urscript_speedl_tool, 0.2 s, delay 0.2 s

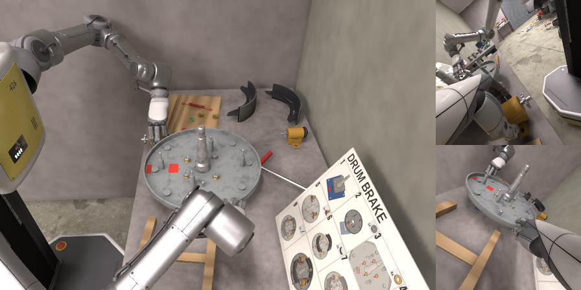R 23 725 471, 0 100 1, 12 -1 99, 39, tips 31 105 101, 29 155 105, 5 166 110, -19 156 105. L -217 756 914, 0 100 -7, -5 7 100, 54, tips 13 -16 134, 25 -86 136, 7 -86 135, -11 -43 71. Base. Camera 804, 0 65 76, 100 0 0

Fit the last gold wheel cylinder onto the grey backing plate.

speedl(in_tool([0.000, 0.000, 0.000, 0.00, 0.00, 0.00]), a=5) # right
rq_move(163) # right
set_thumb([0.000, 0.000, 0.000]) # right
set_index([0.000, 0.000, 0.000]) # right
set_middle([0.000, 0.000, 0.000]) # right
set_ring([0.000, 0.000, 0.000]) # right
speedl(in_tool([-0.003, 0.000, 0.000, 0.00, 0.00, 0.00]), a=5) # left
rq_move(124) # left
set_thumb([0.000, -0.005, 0.000]) # left
set_index([0.000, 0.007, -0.003]) # left
set_middle([0.000, 0.000, 0.000]) # left
set_ring([0.000, 0.000, 0.000]) # left
set_base([0.000, 0.000, 0.00])
